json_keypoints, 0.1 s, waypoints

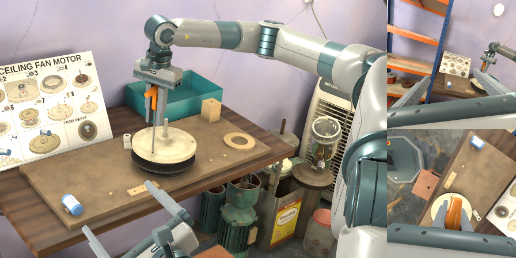R 636 -314 217, 0 0 -100, 98 -19 0, 23. L 502 202 307, 77 -63 -8, -55 -72 43, 128. Base. Camera 190 914 920, 23 -85 -48, -95 -31 10
{"right": {"points": [636.1, -314.1, 337.2, 614.8, -309.9, 217.2, 657.1, -318.3, 217.2]}, "left": {"points": [409.6, 277.8, 316.2, 461.8, 148.7, 338.5, 542.5, 255.3, 275.1]}, "base": [0.0, 0.0, 0.000]}

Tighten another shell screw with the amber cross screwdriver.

{"right": {"points": [636.4, -314.1, 329.2, 623.0, -306.7, 209.2, 649.1, -321.4, 209.1]}, "left": {"points": [409.5, 277.8, 316.0, 461.7, 148.8, 338.5, 542.6, 255.4, 275.1]}}
